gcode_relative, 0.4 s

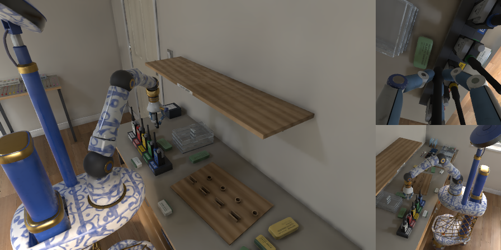R 457 336 213, 1 -1 -100, -99 15 -1, 13, tips 0 -16 146, 13 7 146, -11 6 146. Base. Camera -4 -787 915, 44 73 -51, 85 -53 -2

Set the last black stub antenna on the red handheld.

G91 G1 X-26.7 Y80.0 Z9.3 A0.2 B0.8 C30.7 S0.2
